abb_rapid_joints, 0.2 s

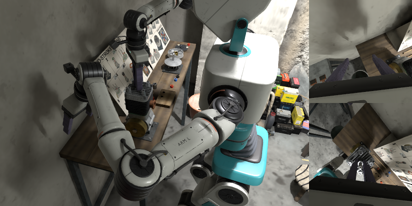R joints 125 -2 -102 80 -54 85 32, 395 78 253, 0 1 -100, 69 -72 0, 20. L joints 107 68 -88 110 -92 83 32, 509 318 229, 41 -7 -91, -18 -98 0, 93. Torso joints 346. Base. Camera 34 773 824, 29 -70 -65, -92 -39 0
T_ROB_R: MoveAbsJ [124.7,-1.7,-101.7,79.6,-53.6,85.1,32.3], vmax, fine, tool0;
T_ROB_R: g_MoveTo 19.5;
T_ROB_L: MoveAbsJ [106.5,68.4,-88.3,110.3,-91.6,82.8,32.5], vmax, fine, tool0;
T_ROB_L: g_MoveTo 92.8;
Set_torso [346.1];
Set_base [0.0,0.0,0.0];

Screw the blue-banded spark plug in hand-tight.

T_ROB_R: MoveAbsJ [128.8,-2.5,-106.5,80.1,-48.3,82.2,56.3], vmax, fine, tool0;
T_ROB_R: g_MoveTo 0.0;
T_ROB_L: MoveAbsJ [106.6,68.4,-88.2,110.5,-91.7,82.8,32.6], vmax, fine, tool0;
Set_base [-0.1,0.0,0.0];
